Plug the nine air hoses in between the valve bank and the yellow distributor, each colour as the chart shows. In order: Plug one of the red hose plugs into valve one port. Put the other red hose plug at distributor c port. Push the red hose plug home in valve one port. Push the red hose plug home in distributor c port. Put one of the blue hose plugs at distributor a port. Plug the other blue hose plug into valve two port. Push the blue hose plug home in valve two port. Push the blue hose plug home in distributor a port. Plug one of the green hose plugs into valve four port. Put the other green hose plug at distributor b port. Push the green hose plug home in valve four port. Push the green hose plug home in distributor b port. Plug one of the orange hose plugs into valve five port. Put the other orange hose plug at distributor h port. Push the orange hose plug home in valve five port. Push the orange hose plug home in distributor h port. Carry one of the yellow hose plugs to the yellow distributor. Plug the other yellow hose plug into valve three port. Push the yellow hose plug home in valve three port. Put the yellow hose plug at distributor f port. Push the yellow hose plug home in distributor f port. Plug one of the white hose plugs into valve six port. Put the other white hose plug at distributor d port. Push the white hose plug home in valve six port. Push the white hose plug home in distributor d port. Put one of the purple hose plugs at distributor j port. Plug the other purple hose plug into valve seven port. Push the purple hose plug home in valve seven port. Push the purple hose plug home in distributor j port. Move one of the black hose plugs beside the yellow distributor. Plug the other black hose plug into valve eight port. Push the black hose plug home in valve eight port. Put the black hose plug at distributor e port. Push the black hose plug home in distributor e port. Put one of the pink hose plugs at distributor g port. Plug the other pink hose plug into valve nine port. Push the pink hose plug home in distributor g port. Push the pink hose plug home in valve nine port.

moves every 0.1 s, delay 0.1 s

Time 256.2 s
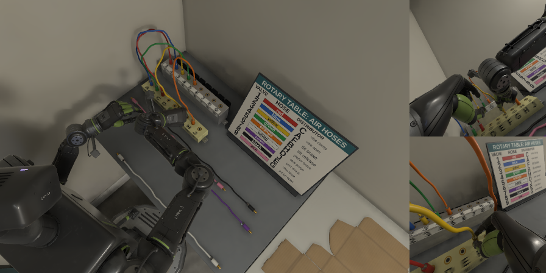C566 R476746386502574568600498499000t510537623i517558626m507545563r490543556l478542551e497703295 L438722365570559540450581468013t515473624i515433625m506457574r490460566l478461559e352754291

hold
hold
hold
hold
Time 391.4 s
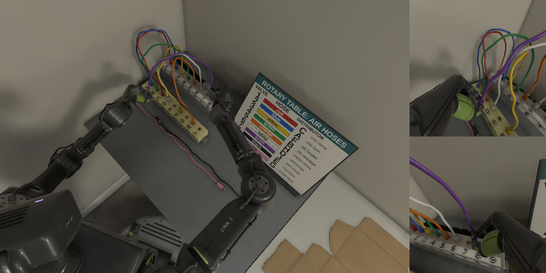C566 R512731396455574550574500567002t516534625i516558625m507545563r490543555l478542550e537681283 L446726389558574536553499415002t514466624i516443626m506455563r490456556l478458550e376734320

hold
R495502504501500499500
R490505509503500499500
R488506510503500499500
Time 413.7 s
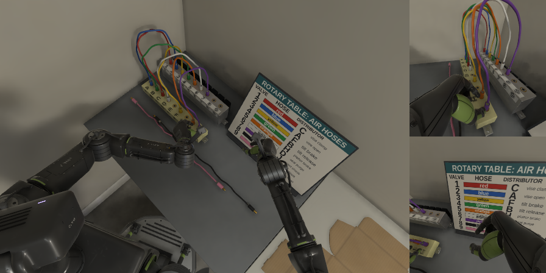C566 R542721331452581535577521560012t515527624i515566625m506544574r490541566l478539560e561673224 L489741361546576546568504426014t515474624i515433625m507457572r490460566l478461558e409711330

R493497486493503499500 L478487505504507507500t500499500i500501500m500500502
R495498487493503499500 L487493518506508511500
R497499489494502498500 L491495523507509513500l501500501
R498500490494501496500 L491495522507509514500
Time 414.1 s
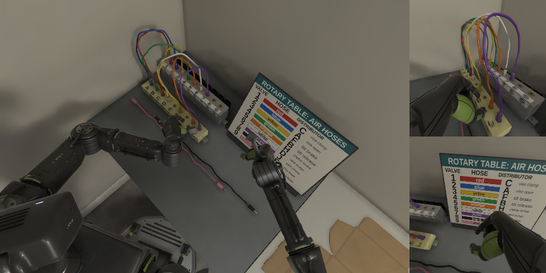C566 R541721325455585529580524554012t515527624i515566625m506544574r490541566l478539560e561672223 L482738367540579547556519420013t515473624i515433625m507457574r490460566l478461559e402706335

R499500492494499495500 L490496519506509514500e492484509
R499500494495498495500 L490497516504509514500
R500501496496497494500 L490498513503509514500
R501501497496497494500 L491498509502509515500
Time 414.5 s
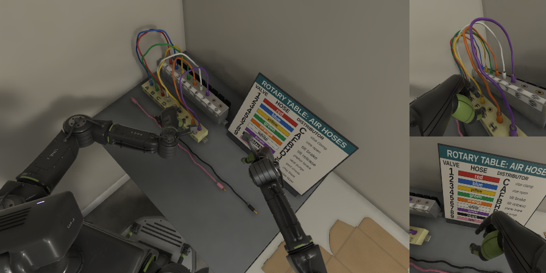C566 R541722322462590521581522554012t515528624i515566625m506544574r490541566l478539560e561672224 L478737374529583548538536415013t515473624i515433625m507457574r490460566l479461560e397700339

R502501498496497494500 L492499506501508515500
R502501497496497494500 L492499505500508515500
R501501497496497495500 L491500505500508515500
R501501497496497495500 L491500504500508515500e497486504
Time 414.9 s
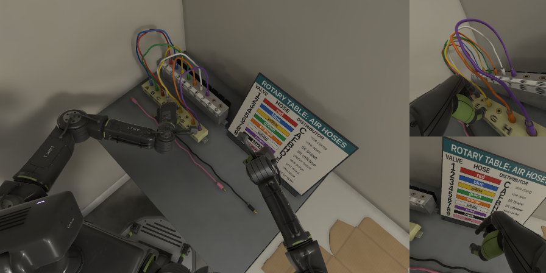C566 R543723321468594514580519557012t515528624i515566625m506544574r490541566l478539560e561671226 L474737377514588545518543411013t515473624i515433625m507457574r490460566l479461560e395696341

R502501497496497494500 L491500504500508515500
R502502497496497494500 L491499504500508515500
R501502497496497494500 L491500504499508515500
R501501497496497494500 L492500504499508514500
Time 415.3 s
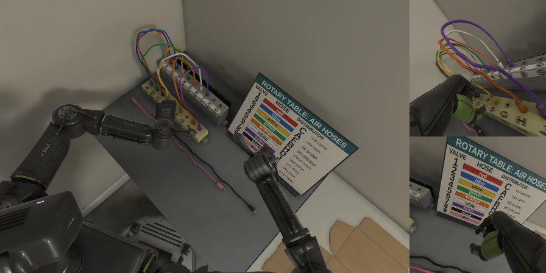C566 R545725320477597506579515559012t515528624i515566625m506544574r490541566l478539560e561671228 L470738379499590543496543410013t515473624i515433625m507457574r490460566l479461560e393691342

R500500498497497496500 L493500503500507512500
R500500498498498497500 L495499502500505509500
hold
hold
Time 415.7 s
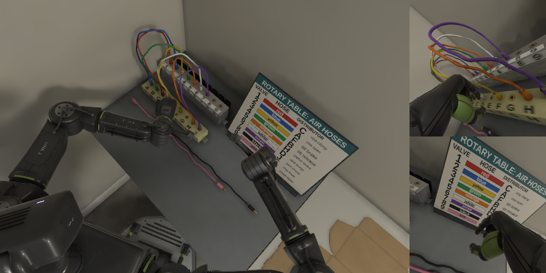C566 R545725319481598503578513561012t515527624i515566625m506544574r490541566l478539560e561670229 L468738380490590543484541410013t515473624i515433625m507457574r490460566l479461560e393688342

hold
B498504499
B492514498
L496499499 B485527496
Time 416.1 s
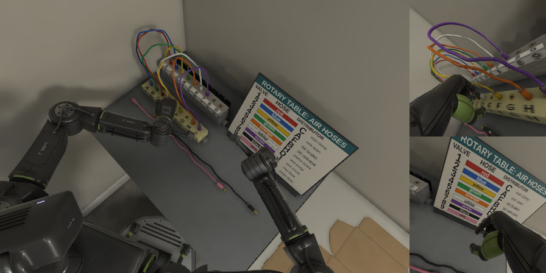C566 R544726319480598503578514561012t515528624i515566625m506544574r490541566l478539560e558670228 L467739380489590543483541410013t515473624i515433625m507457574r490460566l479461560e390688342

B479539494
B476545493
B476543493
B480536494
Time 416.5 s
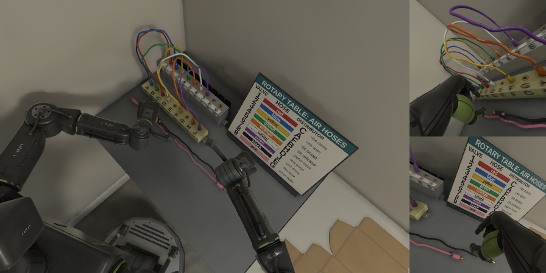C566 R522724313482598503579513560012t515527624i515566625m506544574r490541566l478539560e537670223 L446738376491590544482542411013t515473624i515433625m507457574r490460566l479461560e371688340

B487524496
B495510498
hold
hold
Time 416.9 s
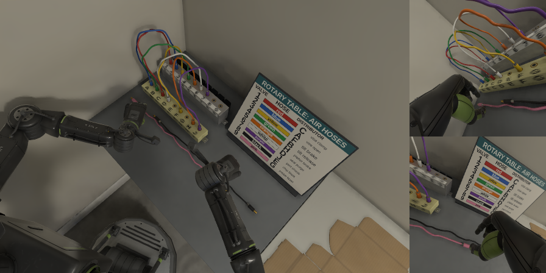C566 R517725312481598503580513559012t515527624i515566625m506544574r490541566l478539560e530670221 L441738375491590543481541411013t515473624i515433625m507457574r490460566l479461560e366688339

hold
hold
hold
hold
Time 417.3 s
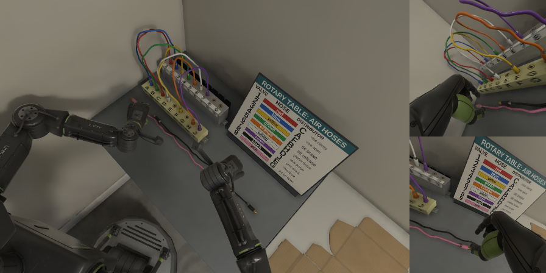C566 R517725312481598503580513559012t515527624i515566625m506544574r490541566l478539560e530670221 L442738375491590544481541411013t515473624i515433625m507457574r490460566l479461560e365688340

hold
hold
R500500500
R499499499
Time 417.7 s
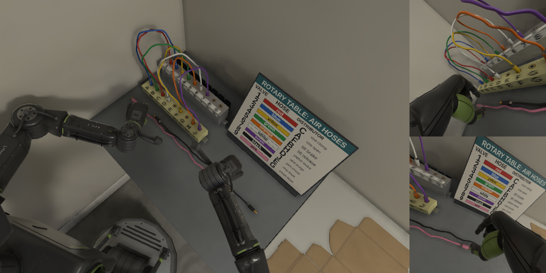C566 R518725312481598503580513559012t515528624i515566625m506544574r490541566l478539560e530670221 L442738375491590544481541411013t515473624i515433625m507457574r490460566l479461560e365688340

R501501496497499497500 L498498502500502503500
R506504492494498493500 L498498506500505507500
R510508490492498490500 L500498508500508510500
R513512488490497488500 L500498509501509512500
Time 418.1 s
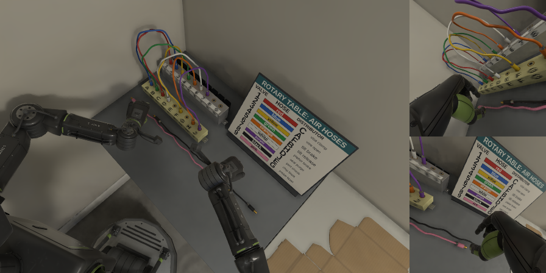C566 R520727309488599497579511560012t515528624i515566625m506544574r490541566l478539560e530670222 L442738377487589544473540412013t515473624i515433625m507457574r490460566l479461560e365687340

R514513487488496488500 L500499510501510513500
R514512486488497488500 L500499510500510513500
R514512486489497487500 L500498510500510512500
R514513487489497487500 L500499510500510512500
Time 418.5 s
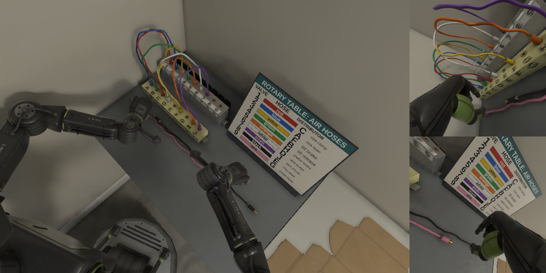C566 R529734302510597478578506563012t515528624i515566625m506544574r490541566l478539560e530671225 L442738382475584547451531419013t515473624i515433625m507457574r490460566l479461560e366683340

R514513487489497488500 L499502510500510513500
R514513487489496488500 L500505510501510513500e507493499
R514513486489496488500e499501509 L500508510501509512500
R514514485489497487500e499499511 L500510510500509512500
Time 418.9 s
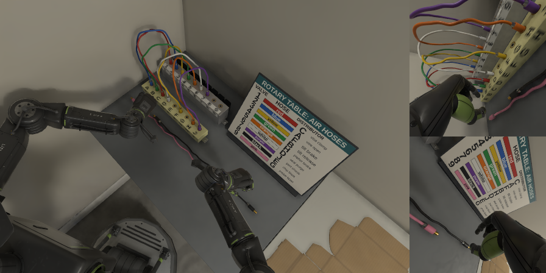C566 R537740296528588463575503566012t515527624i515566625m506544574r490541566l478539560e530673228 L442740387466578552434520427013t515473624i515433625m507457574r490460566l479461560e369680340

R514513487489497487500 L499512510500510513500
R514516487489497488500 L498516510500510513500
R514518487489497488500 L499518509500510512500
R512521487490497489500 L500520507501509511500
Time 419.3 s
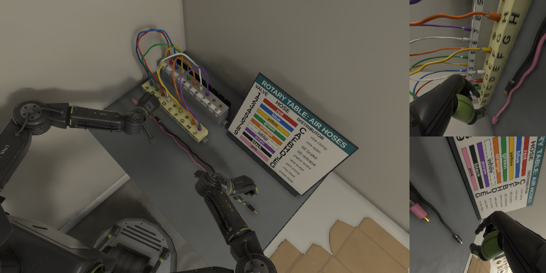C566 R544747290546574451572501569012t515527624i515566625m506544574r490541566l478539560e529675233 L442747392459571557421504438013t515473624i515433625m507457574r490460566l479461560e372682339

R507523492494498493500 L499522504501505506500
R501522497 L499521501
R498512499 L498512500500500500500
hold
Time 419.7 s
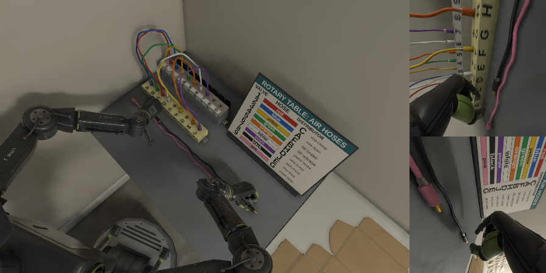C566 R547756288552568448571500570012t515527624i515566625m506544574r490541566l478539560e529679236 L442756394457568559419500442013t515473624i515433625m507457574r490460566l479461560e374687337

hold
R499499499
R500500499t501501500i500499500 L499500500
R501507499500501500500t501506499i501494499m500499499r500500499l500500499 L501506501500502500500t500494499i500505499r500500499l500500499
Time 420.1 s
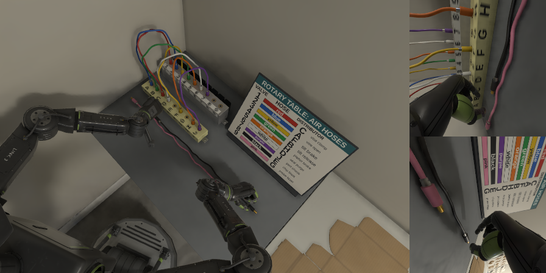C566 R547756288552568448571500571012t515528624i515566625m506544574r490541566l478539560e529679236 L442756393457568560419500442013t515473624i515433625m507457574r490460566l479461560e374687337

R502513498500502500500t500501500i500499500m500499501r500499500l500499500e499510503 L503512502500504500500t500498500i500502500r499500500l500501500
R501513498m500500501e499513501 L501513502t501493499i501506499m500500499r500500499l500500499
R499510499r500500501e499507503 L500510500500501499500t500502500i500498500m499500500r500500501l500500501
R498507499l501500500e499503504 L499507499t500495499i500505499m500500499r500500499l500500499
